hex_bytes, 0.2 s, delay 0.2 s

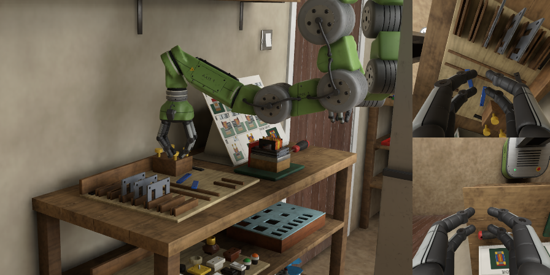R 502 400 2104, 0 100 0, -60 0 -80, 22, tips 19 -19 147, 18 19 146, -18 19 147, -18 -19 146. L -73 407 1588, 2 100 0, -98 2 20, 14, tips 19 15 147, 18 -15 147, -18 -15 147, -18 15 147. Base. Camera 536, 0 22 97, 100 -2 0

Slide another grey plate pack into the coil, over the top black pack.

800800800800800800D358008008008008008008008008008008008009749808517F580D98AE26800800800800800800800800800800800800800800800
